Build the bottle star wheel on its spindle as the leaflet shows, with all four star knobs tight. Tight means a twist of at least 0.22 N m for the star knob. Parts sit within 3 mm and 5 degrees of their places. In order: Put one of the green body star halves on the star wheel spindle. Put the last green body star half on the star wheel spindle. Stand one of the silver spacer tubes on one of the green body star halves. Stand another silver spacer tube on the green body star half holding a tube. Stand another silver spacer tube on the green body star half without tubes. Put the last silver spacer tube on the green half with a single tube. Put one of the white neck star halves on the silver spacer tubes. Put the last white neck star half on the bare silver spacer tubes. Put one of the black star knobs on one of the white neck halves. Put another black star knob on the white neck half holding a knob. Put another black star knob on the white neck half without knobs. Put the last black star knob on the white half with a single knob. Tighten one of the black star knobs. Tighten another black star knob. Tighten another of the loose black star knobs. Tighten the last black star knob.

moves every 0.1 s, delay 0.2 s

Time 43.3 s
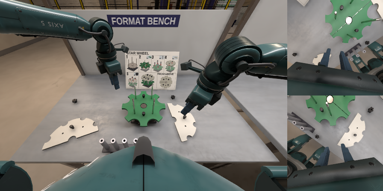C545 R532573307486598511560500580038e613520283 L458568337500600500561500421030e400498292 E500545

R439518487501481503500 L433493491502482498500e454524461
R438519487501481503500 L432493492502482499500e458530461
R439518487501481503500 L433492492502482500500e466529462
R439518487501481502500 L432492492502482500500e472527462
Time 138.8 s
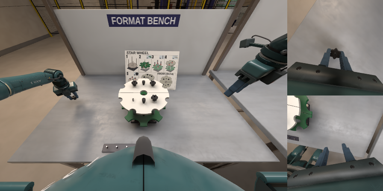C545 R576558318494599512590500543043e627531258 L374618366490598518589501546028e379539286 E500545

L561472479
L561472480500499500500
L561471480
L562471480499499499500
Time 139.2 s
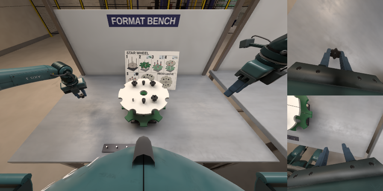C545 R576559318494599512590500543043e627531258 L398606358490598518588501547028e376531283 E500545

L560471480499499499500e515483514
L561471480e519482517
L561471479e523482519
L561472480499499500500e526481520
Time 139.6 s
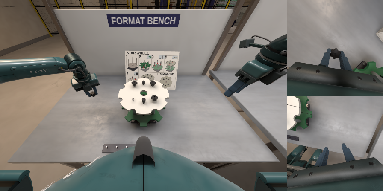C545 R576559318494599512590500543043e627531258 L423594350489598518587500549028e380525286 E500545

L561472480e531480521
L560472480500499499500e535480520
L560471479500499499500
L558472480
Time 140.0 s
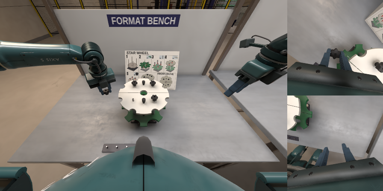C545 R576558318494599512590500543043e627531258 L448582342489598518587501550028e390516294 E500545

L555475481
L544488485500499500500
L533501489
L517515495
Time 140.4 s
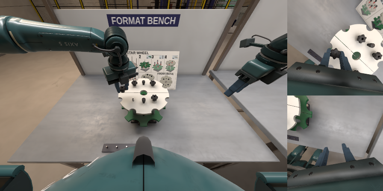C545 R576558318494599512590500543043e626531259 L472571334489598518586500551028e407509302 E500545

L505521498
L500517500
L499507500
hold
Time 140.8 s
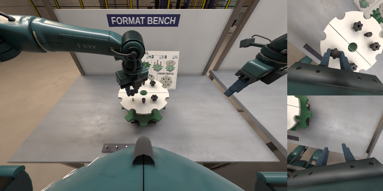C545 R576558318494599512590500543043e626531258 L481574331489598518586500551028e414509305 E500545

L500500500
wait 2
L500501500
L500503500500500501500
L500505500
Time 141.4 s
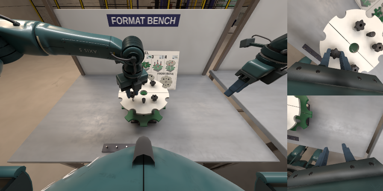C545 R576558318494599512590500543043e627531258 L480576331489598518586500551028e414510305 E500545

L500506500
L500506500
L500506499
L500505499
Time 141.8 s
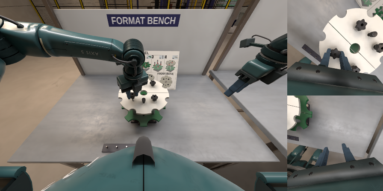C545 R576558318494599512590500543043e627531258 L480578331488598518586501551028e415511306 E500545

L500505500
L500506500
L500506500
L500504500
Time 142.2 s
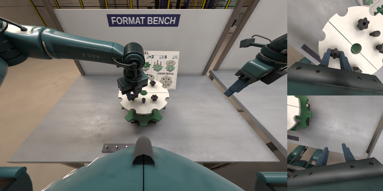C545 R576558318494599512590500543043e627531258 L480581331488598518586501551028e415512306 E500545

hold
hold
L500500500500500500515
hold
hold
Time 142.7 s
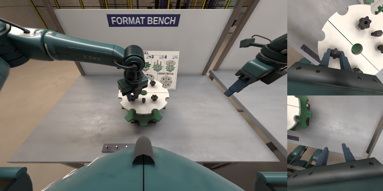C545 R576558318494599512590500543043e627531259 L480582331488598518586501551028e415513307 E500545

hold
hold
hold
R493501504500492500500e498495505 L500490500
R486502508499481499500 L500480500499500500500
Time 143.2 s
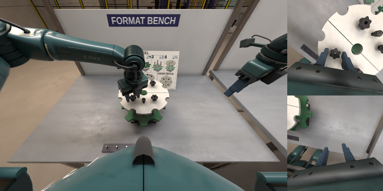C545 R576558318494599512590500543043e627531258 L480582331488598518586501551043e415513307 E500545

R477503513499470499500 L500472500495500497500
R471505517499463499500 L500473500490500493500
R465505521499455499500 L500485500488500492500
R462506523499449499500 L501499500489500493500
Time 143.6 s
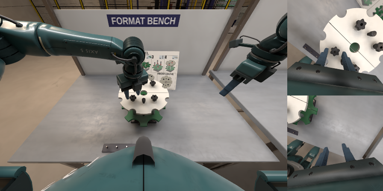C545 R571559321492599510577500563043e625529264 L481575331490598515586501551043e414511306 E500545

R460506524499446499500 L501505500493500496500
R460507525500446498500e469498543 L500503500497500498500
R460506525500446498500e465495541 L500501499499500499500
R460506525501446498500 L500501499
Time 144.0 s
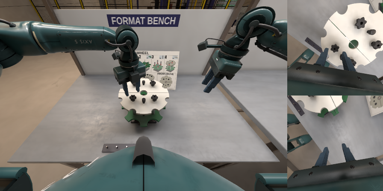C545 R556561330490600502518500598043e615529281 L481572331499600501586500551043e411513305 E500545

R460506525501445499500
R461507525502446499500
R461506525502445499500
R461506526503446499500
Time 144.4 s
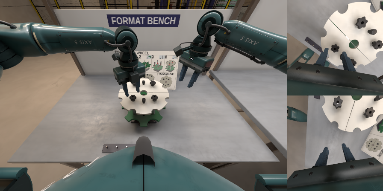C545 R539564340495600496444501583043e600528298 L481573331500600500586500551043e411514305 E500545

R460506526503445500500
R461506526503446500500
R464506524502451500500
R468506522502456501500
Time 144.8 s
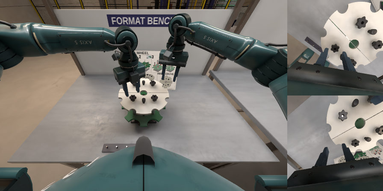C545 R522567351499600497402500518043e581529308 L481573331500600500586500551043e411514305 E500545

R477508516502468501500
R485510511502479501500
R493508506501489500500
R497504502501495500500
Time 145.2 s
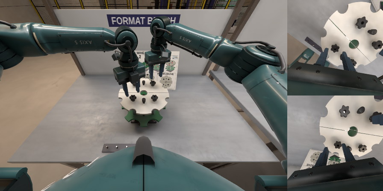C545 R508569359500600499409500458043e566529313 L481573331500600500586500551043e411514305 E500545

hold
R500500500
hold
hold
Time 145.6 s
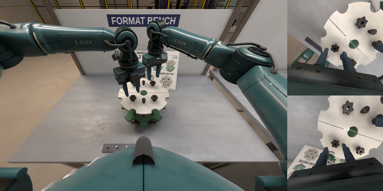C545 R506572360500600500415500448043e564530313 L481573331500600500586500551043e411514305 E500545

hold
R500510499 L500501500500493500500e502495499
R500519499500500501500 L500502500500485500500
R500525499 L500503500500475500500
R500521500 L500504501500468500500
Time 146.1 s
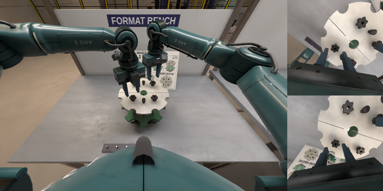C545 R506573360500600500414500448043e564530313 L481573331500600500584500554043e411513305 E500545

R500514500 L500505500500462500500
R500505500 L500506500500460501500
L499506500499464501500
L500506500499470500500
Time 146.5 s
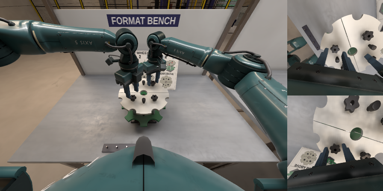C545 R506581360499600500414499448043e565535313 L481574331500600500554500584043e411512305 E500545

L500507500500476500500
L500508500500481500500
L500511500500487500500
L499515500500493500500
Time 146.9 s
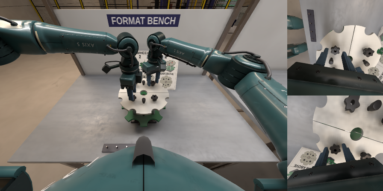C545 R506581360499600500414499448043e565535313 L481577331499600500511501599043e412511305 E500545

L499512500
hold
hold
hold
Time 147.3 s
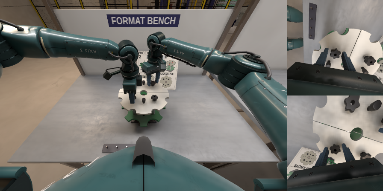C545 R506581360499600500414499448043e565535313 L481582331499600500498500600043e412513305 E500545

R500500500500500500503 L500500500500500500460
L500500500500500500460
L500500500500500500460
R500500500500500500496
hold
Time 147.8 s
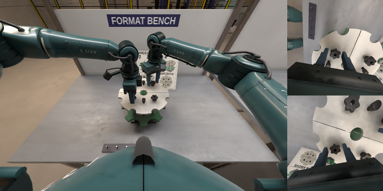C545 R506581360499600500414499448046e565535313 L481582331499600500498500600043e412513305 E500545

L500500500500500500465
hold
hold
L500500500500512500500
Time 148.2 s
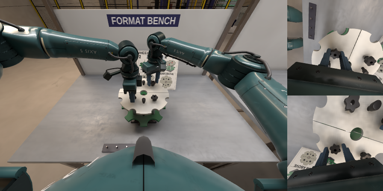C545 R506581360499600500414499448042e565535313 L481582331499600500498500600029e412513305 E500545

L500500500500534500500
L500500500500550500500
L500500500500555500500
L500500500500556500500e499505501
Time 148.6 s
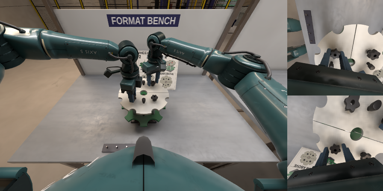C545 R506581360499600500414499448042e565535313 L481582331499600500529501596028e412514306 E500545

L500500499500556500500
L500500499500557500500
L500500499500557500500
L500500499500556500500
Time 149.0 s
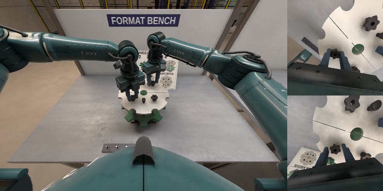C545 R506581360499600500414499448042e565535313 L481582331499600500589501545028e411516306 E500545

L500500499500556500500
L500500499500557500500
L500500499499557500500e500504501
L500500499499557500500
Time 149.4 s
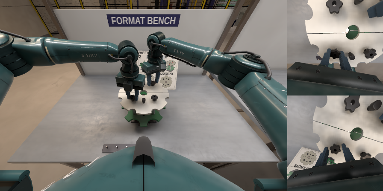C545 R506581360499600500414499448042e565535313 L481582331499600500595501468028e411520307 E500545

L500500499500556500500
L500500499500556500500
L500500499499557500500
L500500499499556500500
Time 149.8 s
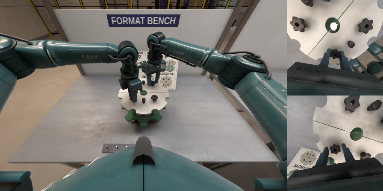C545 R506581360499600500414499448042e565535313 L481582331499600500541501409028e410522307 E500545

L500500499500556500500e499502500
L500500499500557500500
L500500500499556500500
L500500500500556500500
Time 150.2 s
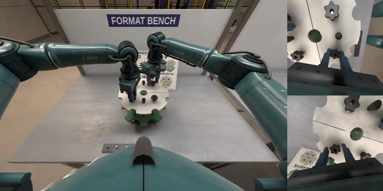C545 R506581360499600500414499448042e565535313 L481583331499600500463500407028e410524307 E500545

L500500500500556500500
L500500500500557500500
L500500500500557500500
L500500500500556500500e500501500
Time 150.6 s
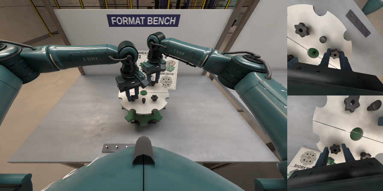C545 R506581360499600500414499448042e565535313 L481583331499600500407499463028e410526308 E500545

L500500500500556500500
L500500500500551500500
L500500500500542500500
L500500500500528500500
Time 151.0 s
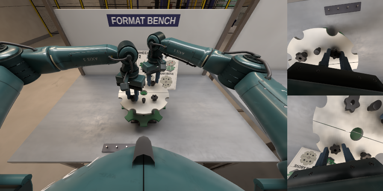C545 R506581360499600500414499448042e565535313 L481582331499600500409499541028e410527308 E500545

hold
L500500500500503500500
hold
R500500500500500500460 L500500500500500500515
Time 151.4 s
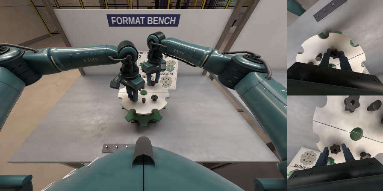C545 R506581360499600500414499448042e565535313 L481582331499600500427500569028e410528308 E500545

R500500500500500500460 L500500500500500500514
R500500500500500500460
R500500500500500500467
hold
hold
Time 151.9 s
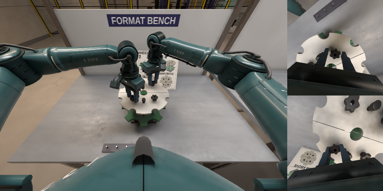C545 R506581360499600500414499448029e565535313 L481582331499600500427500569042e410528308 E500545

R500500500500512500500 L500500500500488500500
R500500500500533500500 L500500500500466500500
R500500500500549500500 L500500500500449500500
R500500500501554500500 L500500500500442500500e499494499
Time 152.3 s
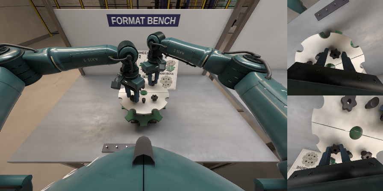C545 R506581360499600500409499459028e565535313 L481582331499600500420500560042e410528308 E500545

R500500500501555500500 L500500500500441500500
R500500500500555500500 L500499500500442500500
R500500500500555500500 L501500500500442500500
R500500500500555500500 L500500500500442500500
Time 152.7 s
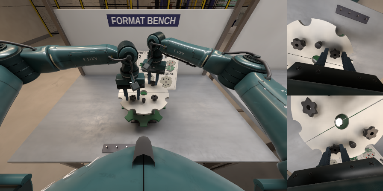C545 R506581360499600500406499534028e565535313 L481582331499600500402499482042e410527308 E500545

R500500500500555500500 L500500500500442500500e500493499
R500500500500554500500 L500500500500442500500
R500500500500555500500 L500500500500441500500
R500500500500555500500 L500500500500442500500
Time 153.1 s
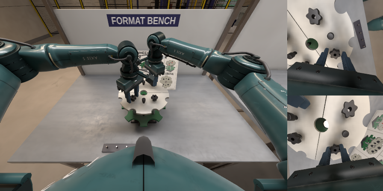C545 R506581360499600500458499591028e565535313 L481582331499600500447500415042e410525308 E500545

R500500500500556500500 L500500500500442500500
R500500500500555500500 L500500500500442500500
R500500500500555500500 L500500500500442500500e501492499
R500500500500555500500 L500499500500441500500
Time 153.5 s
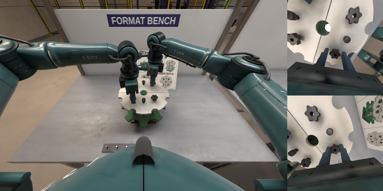C545 R506581360499600501534500594028e565536313 L481582331499600500527500404042e410523307 E500545

R500500500500556500500 L500500500500441500500
R500500500500555500500 L500500500500443500500
R500500500500555500500 L500500500500442500500
R500500500500554500500 L500500500500442500500
